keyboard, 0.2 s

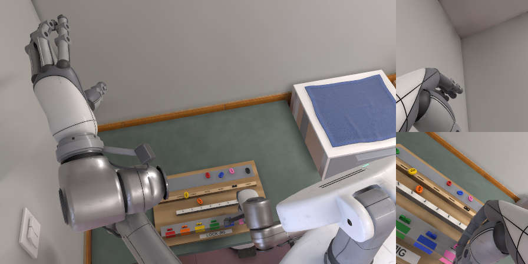R 65 1184 640, 0 100 0, -10 0 99, 0, tips 19 44 122, 19 59 124, 7 48 70, -11 45 62. L -213 383 493, -4 17 98, 37 92 -14, 104, tips 9 10 133, 25 -112 135, 6 -113 135, -11 -113 131. Base. Camera 1235, -6 76 65, 100 8 0

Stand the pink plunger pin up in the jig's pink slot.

R> f5
